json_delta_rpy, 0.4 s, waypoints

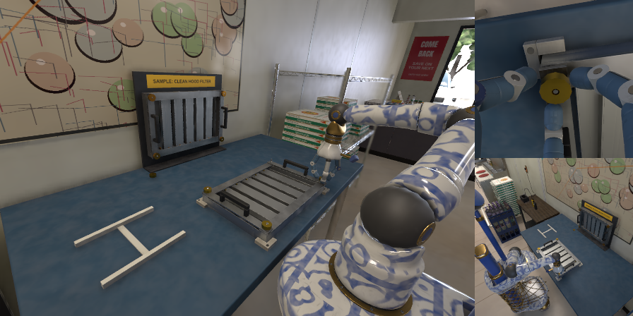R 303 -350 922, 1 1 -100, 62 78 1, 34, tips 0 -25 147, 21 12 146, -22 12 147. Base. Camera 73 455 1301, 59 -70 -39, -74 -66 7

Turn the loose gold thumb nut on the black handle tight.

{"arm": {"position": {"x": 1.2, "y": 0.9, "z": 0.4}, "rotation": {"roll": 0.0, "pitch": 0.0, "yaw": 53.6}, "grip": 0.17, "thumb": {"thumb_x": 0.0, "thumb_y": 3.5, "thumb_z": 0.0}, "index": {"index_x": -1.2, "index_y": -1.1, "index_z": 0.0}, "middle": {"middle_x": 2.4, "middle_y": -1.1, "middle_z": 0.0}}, "base": {"forward": 0.0, "left": 0.1, "turn_left": 0.0}}
